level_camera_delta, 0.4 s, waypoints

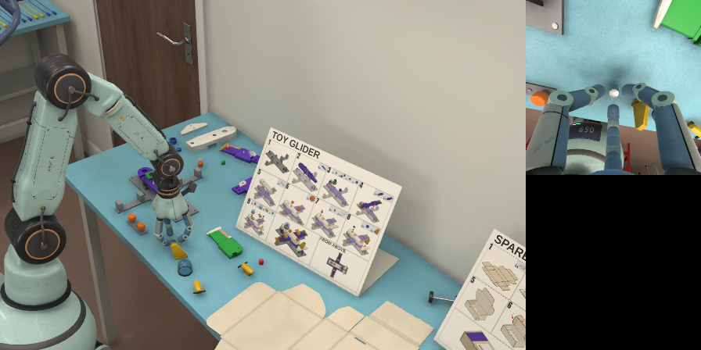R -239 1268 1511, 0 100 0, 39 0 -92, 27, tips 0 -22 146, 19 11 147, -19 11 147. Base. Camera 1300, 0 57 82, 100 0 0

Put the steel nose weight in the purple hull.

R500512501500500500501t500500501i501500500m500500500
